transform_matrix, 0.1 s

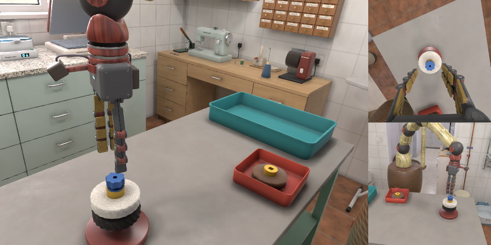R 479 576 210, 0 0 -100, 99 -14 0, 70. Camera 43 750 501, 71 -55 -43, -59 -81 6
matrix: 0.138 0.990 -0.003 0.479 0.990 -0.138 0.000 0.576 0.000 -0.003 -1.000 0.210; gripper: 0.070

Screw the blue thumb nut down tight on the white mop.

matrix: 0.138 0.990 -0.006 0.467 0.990 -0.138 -0.003 0.561 -0.004 -0.005 -1.000 0.253
